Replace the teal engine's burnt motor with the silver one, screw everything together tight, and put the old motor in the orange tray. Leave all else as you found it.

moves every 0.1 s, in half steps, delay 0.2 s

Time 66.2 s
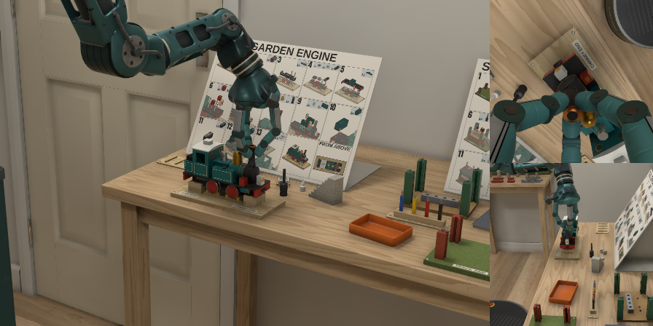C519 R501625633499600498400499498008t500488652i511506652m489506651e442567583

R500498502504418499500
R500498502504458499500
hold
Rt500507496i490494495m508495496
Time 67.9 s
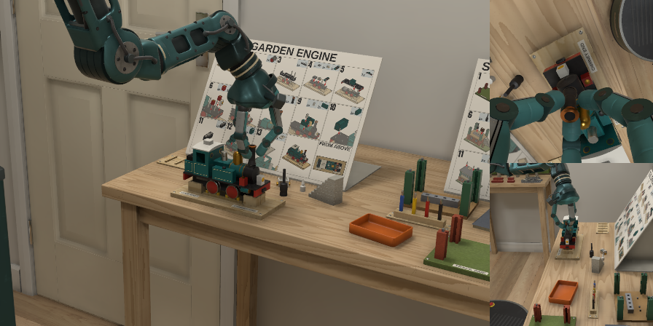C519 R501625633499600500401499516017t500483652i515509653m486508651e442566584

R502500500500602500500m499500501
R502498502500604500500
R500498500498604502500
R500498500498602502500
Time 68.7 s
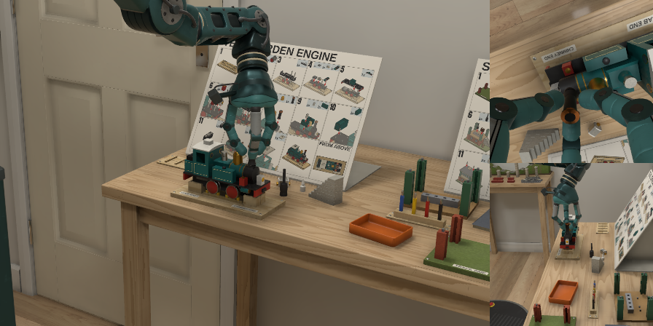C519 R501625633500600500505500600017t500483652i515509653m485509652e461548603

R500498500500604500500
R500498498500604500500
R500500498500602502500
R502500498500602502500
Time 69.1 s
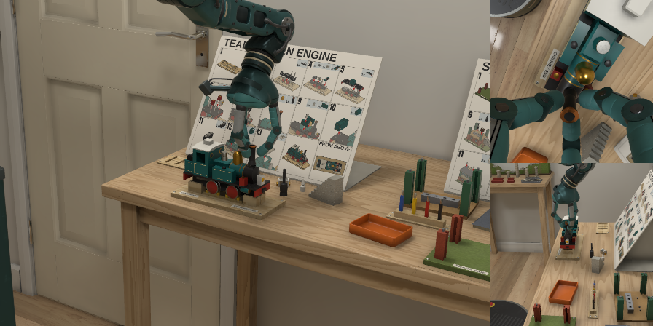C519 R501625633500600500570500571017t500483652i515509653m485509652e470539605

R500500498500602500500
R500500498500602500500
R498500498500602500500
R500500500500604500500
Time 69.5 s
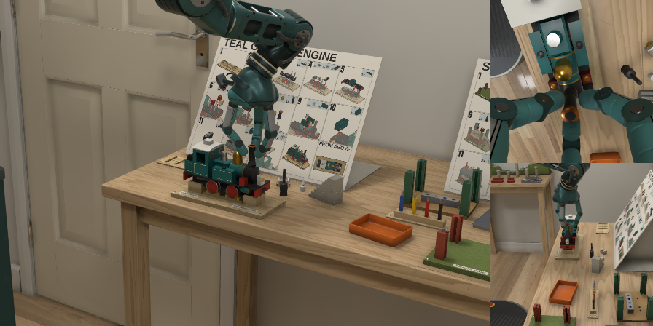C519 R501624633500600499600500507017t500483652i515509653m485509652e470546596

R498502500500604500500
R500502498500602498500
R498502498500602498500
R498500498502602498500
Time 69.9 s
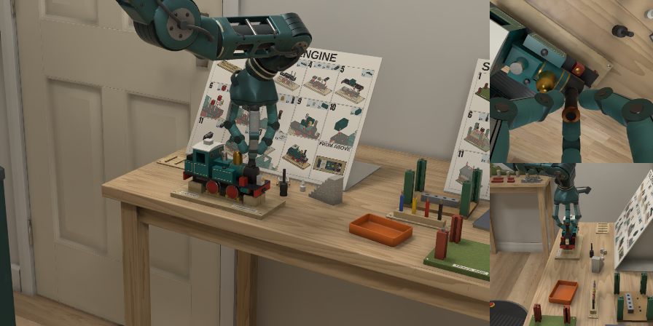C519 R502625633500600499579500439017t500483652i515509653m485509652e462557586

R498500500502602498500
R498500500500602500500
R498500500500602500500
R500500500500604500500
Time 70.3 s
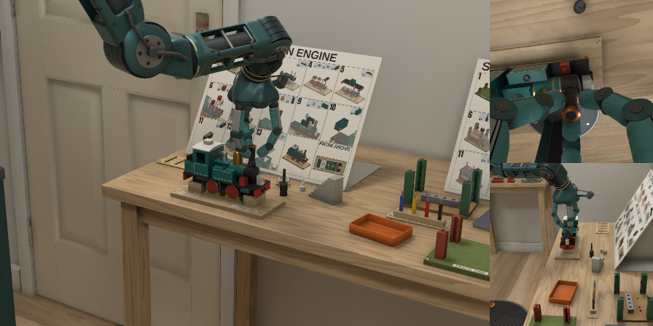C519 R501624633500600500518500402017t500483652i515509653m485509652e451565578

R498502500500602498500
R500500502500596498500
R500500502500562498500
hold
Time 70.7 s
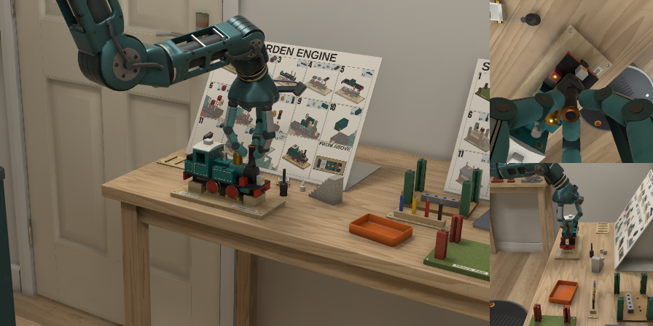C519 R501625633500600500449500414017t500483652i515509653m485509652e442569575

R498500500500504500500
hold
hold
Rt500502501i497498500m502499500
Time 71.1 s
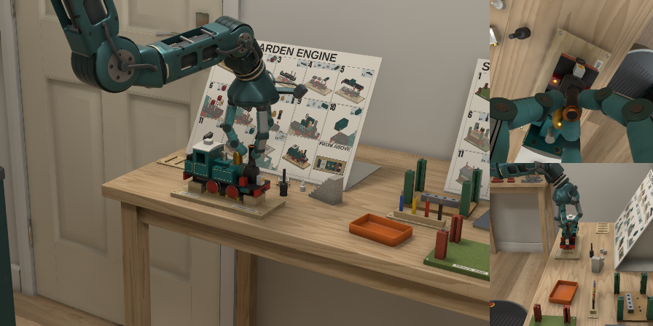C519 R501624633500600501440501420017t500483652i515509653m485509652e441569575

Rt500504501i495497500m504498500
hold
Rt500505500i495497500m504497500
Rt500501499i499500499m504497500
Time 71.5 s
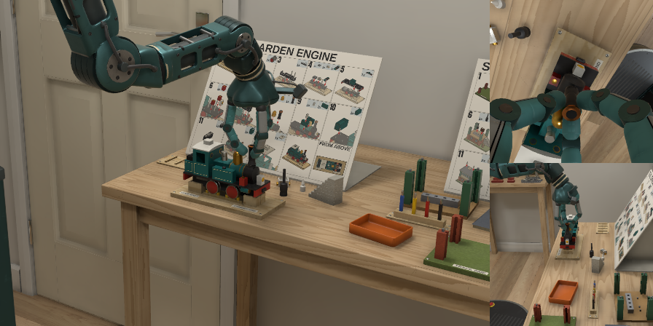C519 R501624633500600500440500420012t500486653i512507653m488507653e441569575

Rt500502499i497498498m502499499
Rt500507496i491495494m507496495
Rt500511495i486492492m511493492
R500500500500498500500
R500500500500484500500
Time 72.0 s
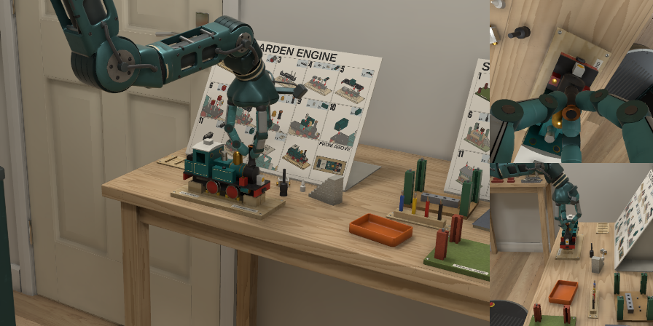C519 R501624633500600500440500420009t500487653i511507653m489506652e441569575

R500500500500464500500m510494494
R500500500500436500500
R500500500500412502500
R500500500500398502500t500510495i487492493m511494494
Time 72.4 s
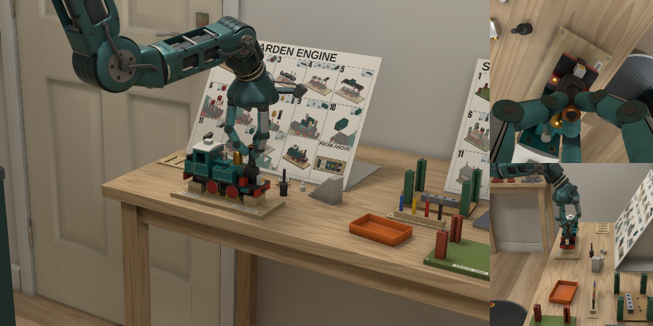C519 R501625633500600500454500411008t500487652i511506652m490506652e443569575

R500500502500396500500t500512494i485491491m513493492
R500498502500396500500t500513493i483490490m514492491
R500498500500396500500m515491491
R500498500500396502500
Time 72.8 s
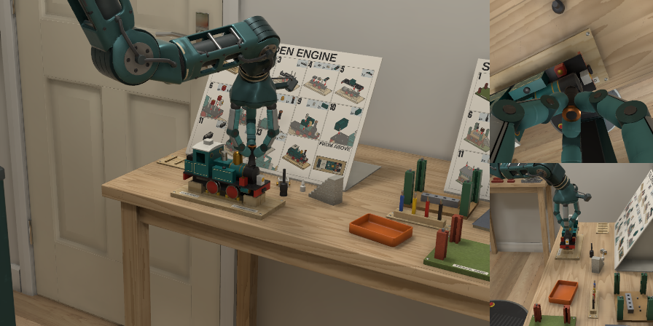C519 R501625633500600500523500403007t500488652i511506652m490506652e452564579

R500498502500396502500
R500498502500396502500
R498498500500396502500
R498498500500398502500
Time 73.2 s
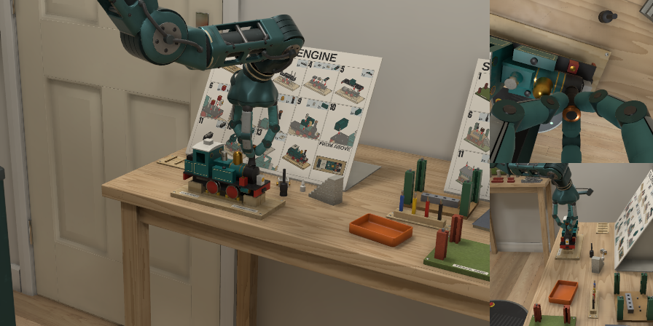C519 R501624633500600500583500444007t500488652i511506652m490506652e463556587

R498498500500398502500
R500498500500396502500
R498498500500396500500
R498498500500396500500
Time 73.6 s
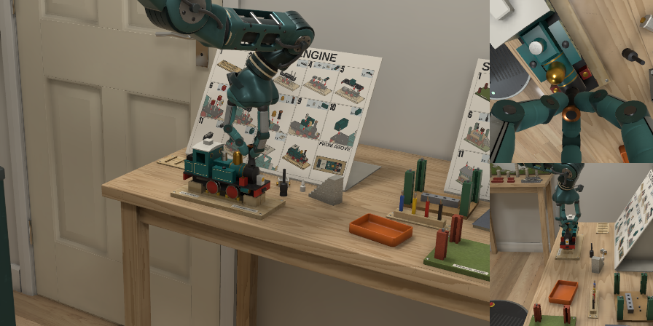C519 R501624633499600500599501513007t500488652i511506652m490506652e471544598

R498500500500396500500
R500498502500396500500
R500498500500396500500
R500500500500398500500
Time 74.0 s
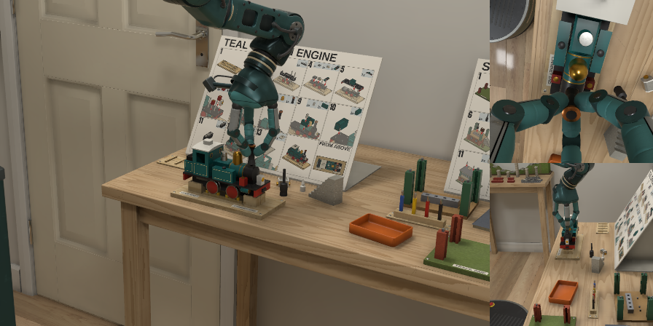C519 R501624633499600500564501576007t500488652i511506652m490506652e469540605

R498500500500398500500
R498500500500396500500
R500500500502398500500
R500500500502404498500
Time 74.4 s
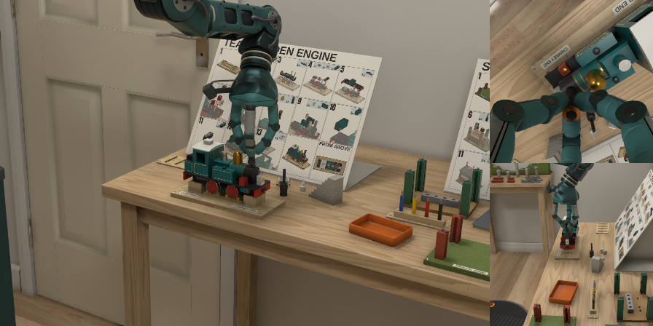C519 R501624633499600499497501600007t500488652i511506652m490506652e458550602

R500498500502412498500
R500494500500426498500
R500492500500442498500
R498494500500464498500
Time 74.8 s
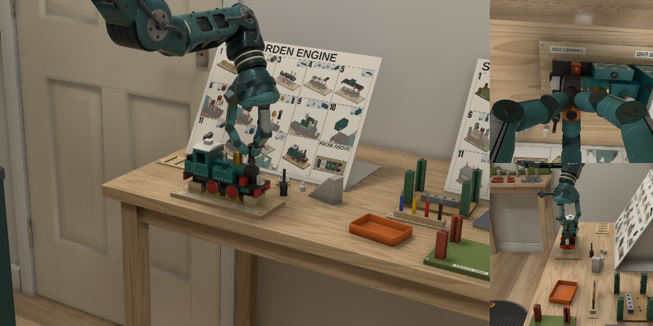C519 R501624633499600500437500577007t500488652i511506652m490506652e449559594

R500496500500480500500t500511494i485491491m513493492
Rt500509496i488492493m511495494
Ri488492493m511495494
Ri488492493m511495494
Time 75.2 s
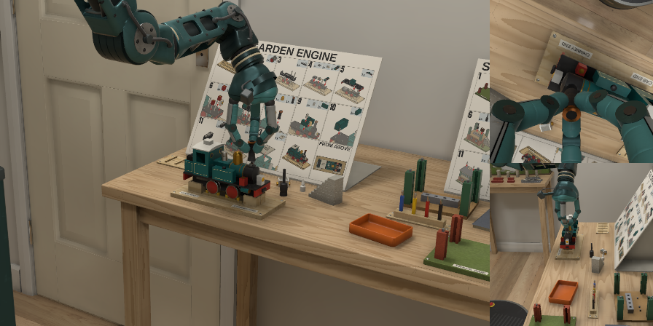C519 R501622633500600499420500560007t500488652i511506652m490506652e447562592

Ri488492493m511495494
R498500500502504500500
R498500500500516500500
R500498500500532500500
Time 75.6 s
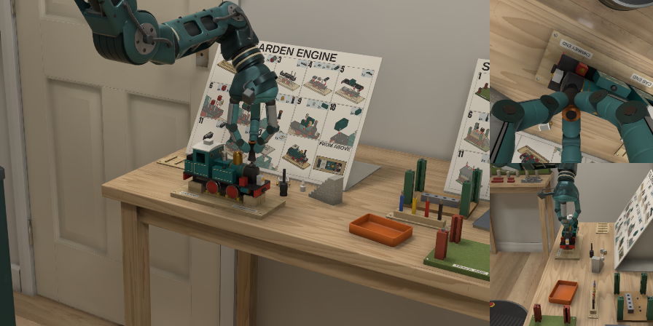C519 R501622633500600499420500560008t500487652i511506653m490506652e447562592

R502498500498556500500
R502500500498576500500
R500500502498588502500t500510495i487492493m512494494
R500498500498594502500t500512494i486491491m513493492
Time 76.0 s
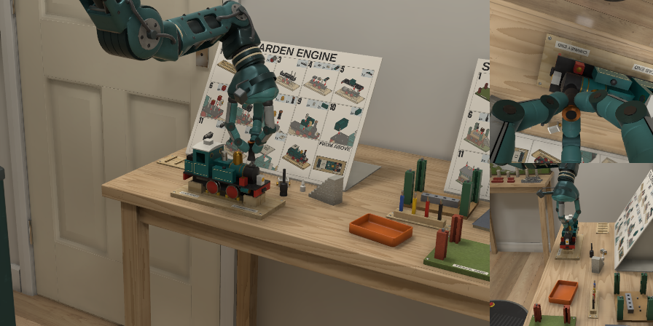C519 R501622633500600499441500581008t500487652i511506653m490506652e452557597

R502498500498596502500t500513493i484490490m515492491
R502498498498596500500i483489489m516492490
R500498500498594500500i483489489m515492490
R500498498498594500500i483489489
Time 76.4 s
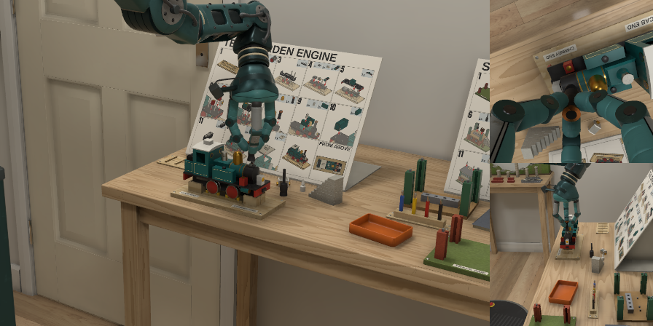C519 R501622633498600499503501600007t500488652i511506653m490506652e462546604

R502498498498596500500
R502500498498596500500
R500500500498596500500
R500500500498596498500
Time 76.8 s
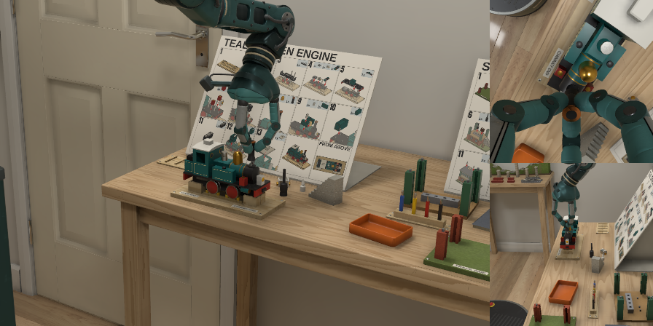C519 R501622633498600498565502576007t500488652i511506652m490506651e471537605

R500498498498594498500
R500498498500594500500
R500496498500592500500
R498496498498588500500
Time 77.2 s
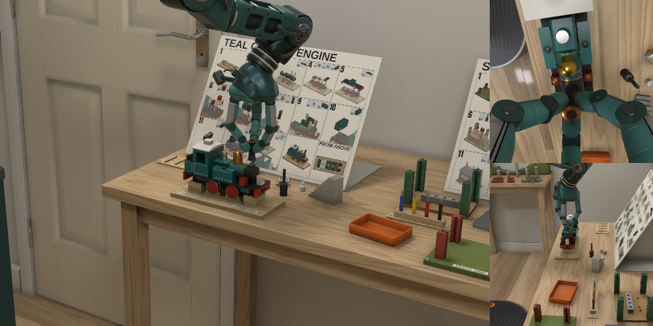C519 R502622633499600498598502519007t500488652i511506652m490506651e471545597

R498494498498572498500
R501496496500558498500
R508504487502552498500
R517518474502558500500t500511494i486490491m513494493
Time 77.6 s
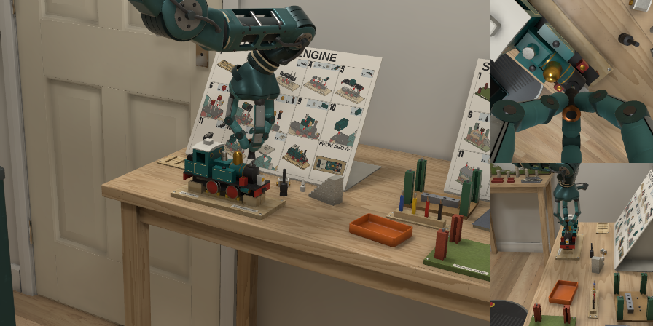C519 R501621633498600498593501463007t500488652i511506652m490506651e465554589

R525530462500572498500t500509496i488492493m510495495
R528538454500584498500t500510495i487491492m511495494
R530546452500592498500t501511494i486490491m513494492
R534550455500594498500t501513493i484489490m515493491
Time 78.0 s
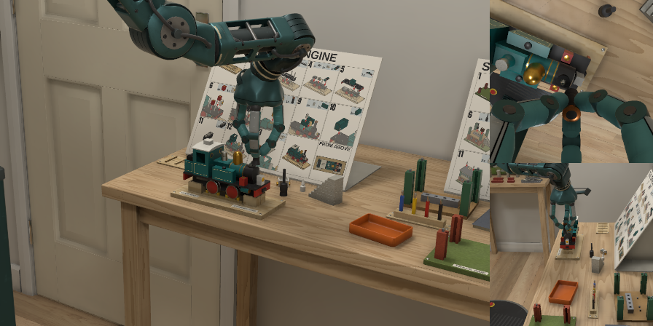C519 R505625627498600499567500425008t500488652i511506653m490506652e461560580

R533552461499588496500i483489489m515492491
R532554467499578496500i483489489m515492491
R524556476500558498500i483489489m515492491
R515556482500536498500i483489489m515492491
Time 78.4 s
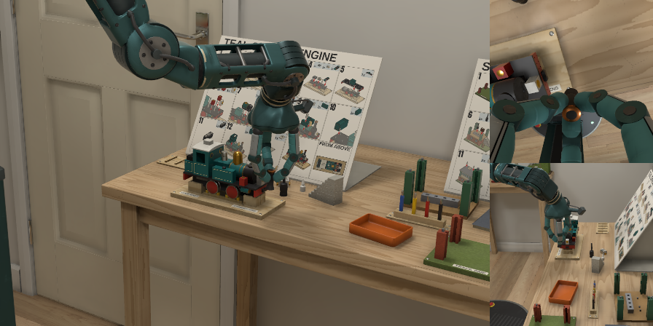C519 R512635619499600500509500400007t500488652i511506652m490506652e455565573

R508548491498518498500i483489489m515492491
R503536496i483489489m515492491
R500520500i483489489m515492491
Rt501511495i486490491m513494493
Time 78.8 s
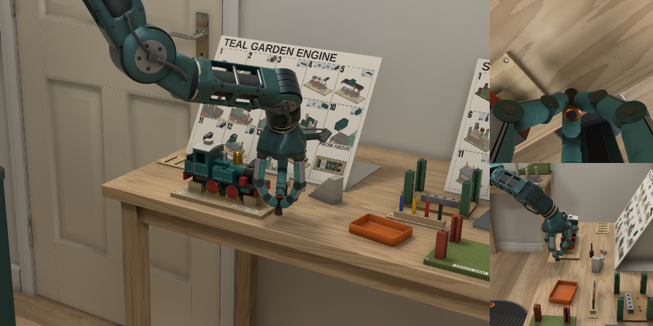C519 R515646615499600500485500401007t500488652i511506652m490506652e457564573

Rt501509496i488491493m511495495
Ri488491493m511495495
Ri488491493m511495494
Ri488491493m511495494
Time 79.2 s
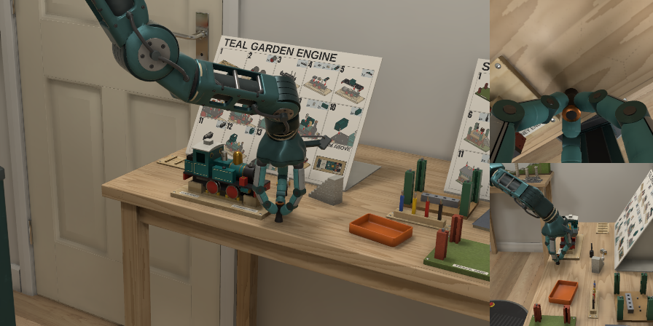C519 R515647615500600500485500401008t500488652i511506653m490506652e457564573

Rt500505498i494496497m506497497
Rt500501500i499500500m500500501
Rt500499500i501500500m499501500
Rt500498500i501501500m499501500
Rt500498499i502501499m498501499
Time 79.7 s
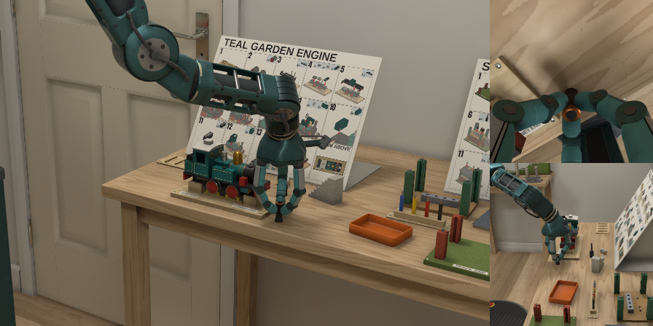C519 R515647615500600500485500401010t500487653i512507653m489506653e457564573

Rt500497499i502501499m498501499
Rt500492500i507504500m493504500
Rt500493500
Ri505503500
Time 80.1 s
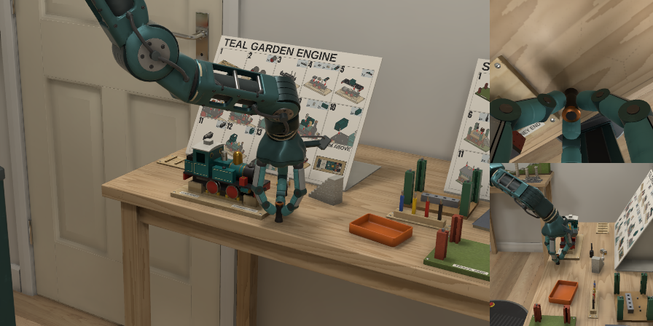C519 R515648615500600500485500401014t500484652i513508652m487508652e457564573

hold
R500490502
R498476502
R492458511500506500500
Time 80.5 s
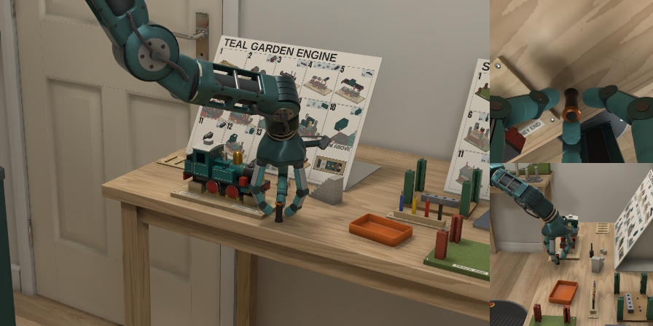C519 R515647615500600500485500401027t500478652i519511652m481511652e457564573

R480446523500514500500
R467434539500522500500
R457432551500528500500
R451432561500532500500
